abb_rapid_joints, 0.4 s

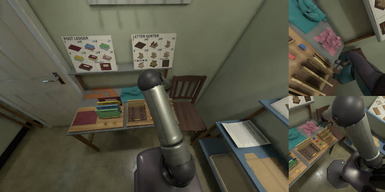R joints -21 50 -41 94 -124 -21 124, 613 -105 184, -16 -28 -95, 99 1 -17, 16, tips 15 31 124, 23 62 126, 6 62 125, -10 40 66, -21 39 60. Torso joints 744. Base. Camera 21 147 868, 66 -6 -75, -9 -100 0
MoveAbsJ [-21.0,50.2,-40.9,94.2,-123.7,-21.4,123.7], vmax, fine, tool0;
g_MoveTo 15.7;
Set_thumb [15.0,31.3,124.1];
Set_index [23.4,62.0,125.5];
Set_middle [6.4,62.2,125.3];
Set_ring [-9.8,40.2,65.8];
Set_little [-21.1,39.1,59.6];
Set_torso [743.9];
Set_base [0.0,0.0,0.0];

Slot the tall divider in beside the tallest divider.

MoveAbsJ [-18.3,52.7,-37.9,93.7,-122.2,-17.6,120.3], vmax, fine, tool0;
g_MoveTo 15.8;
Set_thumb [14.9,31.5,124.1];
Set_middle [6.4,61.3,125.4];
Set_ring [-9.9,39.5,65.7];
Set_little [-21.0,39.2,60.0];
